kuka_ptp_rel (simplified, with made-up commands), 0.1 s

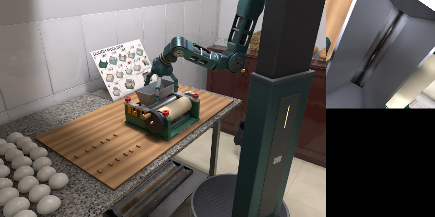R joints -79 6 109 -38 -85 -130, 234 358 169, 13 6 -99, -91 -38 -14, 144, tips 0 -85 152, 68 39 152, -67 39 152. Torso joints 758. Base. Camera -781 876 644, 79 -42 -44, -47 -88 -1

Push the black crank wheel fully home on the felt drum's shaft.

GRIP(141.4)
SET_thumb({thumb_x 0.0, thumb_y 1.6, thumb_z -0.1})
